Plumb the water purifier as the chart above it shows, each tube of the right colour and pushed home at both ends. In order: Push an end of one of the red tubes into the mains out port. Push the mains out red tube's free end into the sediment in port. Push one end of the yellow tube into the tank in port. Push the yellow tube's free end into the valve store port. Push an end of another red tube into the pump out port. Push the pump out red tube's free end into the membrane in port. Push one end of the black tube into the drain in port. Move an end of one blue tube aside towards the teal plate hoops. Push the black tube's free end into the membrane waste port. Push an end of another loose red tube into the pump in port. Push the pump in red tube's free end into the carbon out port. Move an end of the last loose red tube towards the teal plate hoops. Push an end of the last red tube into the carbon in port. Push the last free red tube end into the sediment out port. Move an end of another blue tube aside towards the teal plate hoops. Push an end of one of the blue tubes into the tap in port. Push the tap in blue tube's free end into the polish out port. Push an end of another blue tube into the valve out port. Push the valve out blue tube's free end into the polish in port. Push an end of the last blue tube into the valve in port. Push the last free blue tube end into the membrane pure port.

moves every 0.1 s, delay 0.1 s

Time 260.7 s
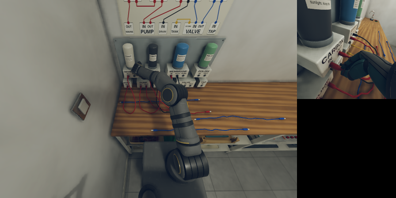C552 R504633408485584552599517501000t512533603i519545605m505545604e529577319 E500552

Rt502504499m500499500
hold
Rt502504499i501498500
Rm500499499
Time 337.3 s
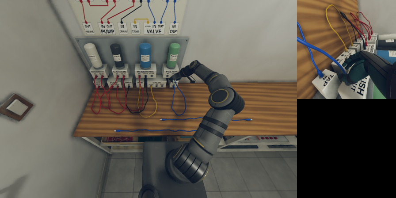C552 R555633405514584553402517499022t513522604i520557605m506557605e574573306 E500552

hold
Rt500501501i500498501m500497500
Rt500505500i500496500m500495500
Rt500506500i500495500m500494500
Rt500506500i500494500m500494500
Rt500505500i500495500m500495500
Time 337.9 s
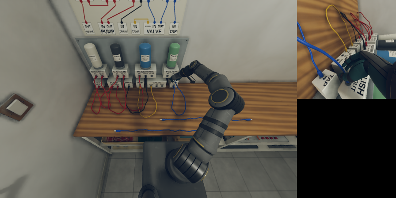C552 R555633405514584553401517499015t513526605i520553605m506552606e574573306 E500552

Rt500502500i500499500m500499500
Rt501513496i499494498m499494497
Rt500502500i500498500m500499500
Rt501508497i499496499m500495498
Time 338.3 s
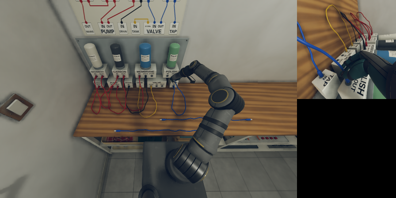C552 R555633405514584553401517499006t513531604i520549605m505549605e574573306 E500552

Rt502515494i499493497m499491496
Rt502520491i498491496m499489495
R500499503t502517493i499493497m499490495
R501499506i499494498m500491496
R501499508t502516494
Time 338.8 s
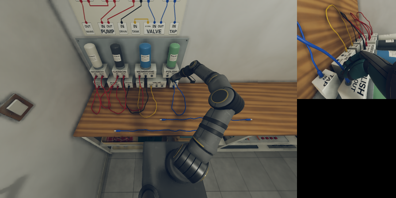C552 R555633405514584553401517499002t512532604i519546604m505548605e574573306 E500552

R502499510
R502499511t501514494
R502500512t501513495i499495498m498492497
R502500513t501512496
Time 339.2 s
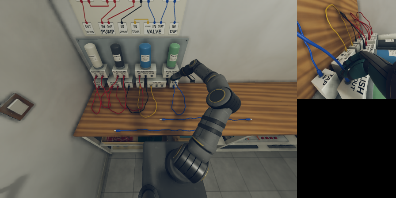C552 R555633407514584553401517498003t513532604i520546605m507548605e574575309 E500552

R502501514
Rt501513495
Rt501514495
Rt501513495
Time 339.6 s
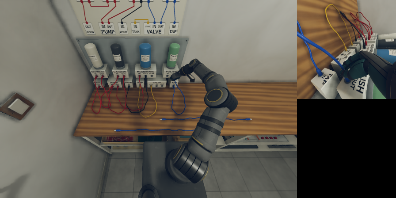C552 R555633409513584552402517498003t513533604i520546605m506549605e573576311 E500552

Rt501514495i498494498
Rm498491497
R502500510
R501500505t501508497i500498499m499496498
R500500500t500496500i500506500m499504500
R500500499t500488500i500511500m500509500
R500498499t499486501i500511501m500510501
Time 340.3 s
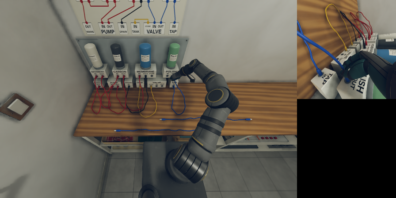C552 R555633408514584553402517498004t513533604i520548605m506549605e573575309 E500552

R499491497m500507501
R498483493t500495500i500503500m499503500
R497478484498503501500t500499500
R497477475496506502500
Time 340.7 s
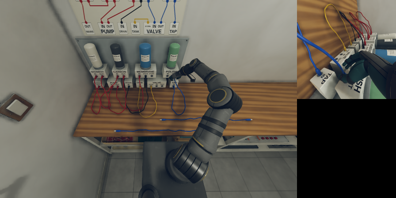C552 R555630406514584553402517499027t513520605i520559606m506559606e573573307 E500552

R496482465494510503500
R496488459492512504500
R496494459491512504500
R497496463491511504500
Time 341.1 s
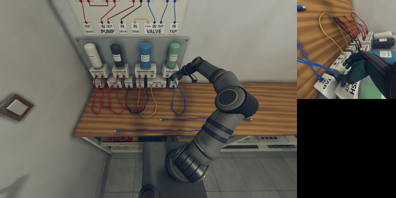C552 R553624394517587546401514509027t513520604i520559605m505559605e572562296 E500552

R497497471493509503500
R498497479495507502500
R499499489497504501500
hold
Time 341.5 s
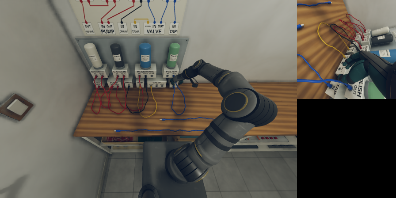C552 R552622382518592536403512520027t513520604i520559605m505559605e569555288 E500552

R500500500
hold
hold
B500504500
B500515500
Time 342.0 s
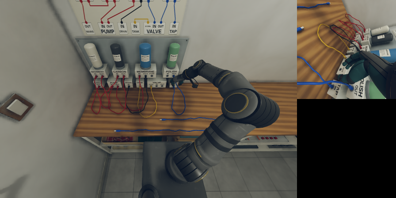C552 R552622381518592534403512521027t513520604i520559605m505559605e568554287 E500552

B500531500
B500545500
B500552500
B499552500
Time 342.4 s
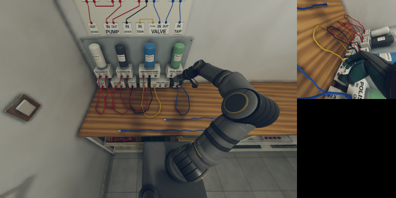C552 R552623381518592534403511521027t513520604i520559605m505559605e567554287 E500552

B499547500
B500536500
R502500500 B500520500
hold
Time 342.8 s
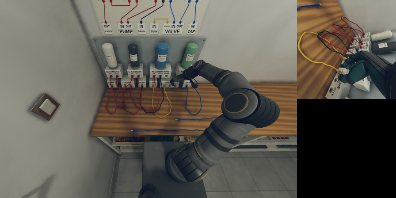C552 R553622381519592534403512521027t513520604i520559605m505559605e569554287 E500552

hold
hold
hold
hold
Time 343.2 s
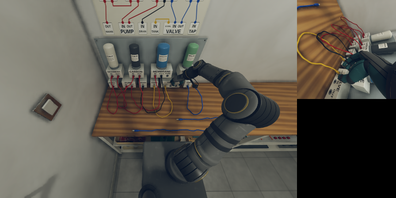C552 R552623381518592534403511521027t513520604i520559605m505559605e568554287 E500552

hold
hold
R502502497499503502500
R504505494498506505500
R507508490497510508500
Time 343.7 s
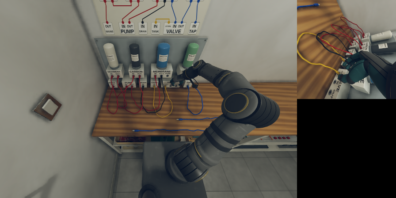C552 R552623380518592534403511522027t513520604i520559605m505559605e568554286 E500552

R510509487496513510500
R511511484495516511500
R511512483494517512500
R511513483494517512500
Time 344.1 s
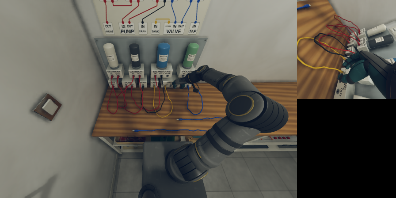C552 R555626376512596527407501537027t513520604i520559605m505559605e569553283 E500552

R512513483494516513500
R512512483494516513500
R512512483494517512500
R512513483495517512500
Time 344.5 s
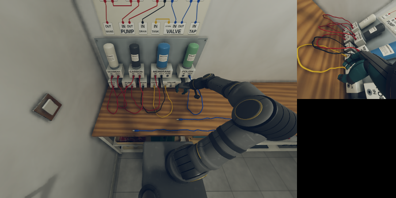C552 R559631369501598518418490556027t513520604i520559605m505559605e571553279 E500552

R511513482495517512500
R512513482494516513500
R512513482494516513500
R512514483494517512500
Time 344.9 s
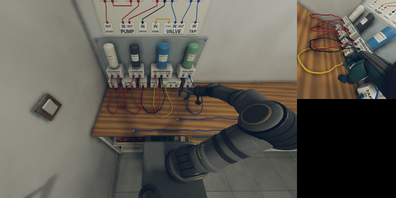C552 R563636362488599512435483574027t513520604i520559605m505559605e573553275 E500552

R512514483494517512500
R512513483495517512500
R512514482495516512500
R512516481495516512500
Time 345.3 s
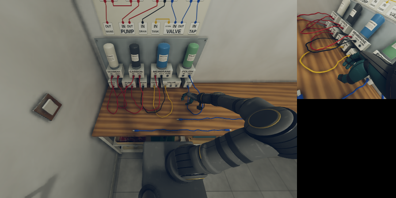C552 R567641355475596509455480587027t513520604i520559605m505559605e576553271 E500552

R512519480495517513500
R513525479495517513500
R514532478496516512500
R514538479498513509500
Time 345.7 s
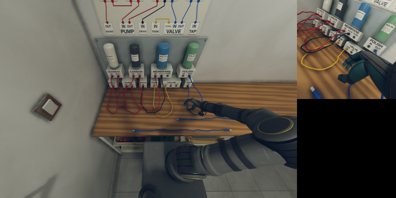C552 R571648348461592510479480596027t513520604i520559605m505559605e581556266 E500552

R512540481500510507500
R509536485500507505500
R506528489500505503500
R503516494
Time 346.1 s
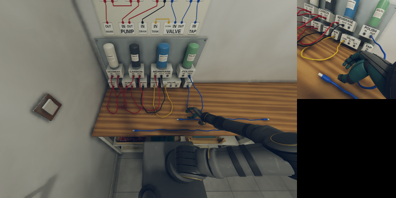C552 R576662341453587515495480598027t513520604i520559605m505559605e592567261 E500552

hold
hold
hold
hold
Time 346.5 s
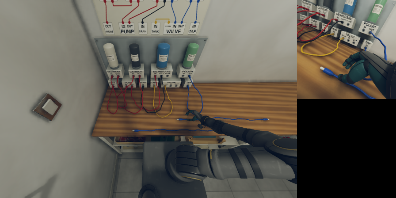C552 R576666339453587516497480598027t513520604i520559605m505559605e595570259 E500552

hold
hold
R501500501
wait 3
R491504500t500502500i500498500m500498500
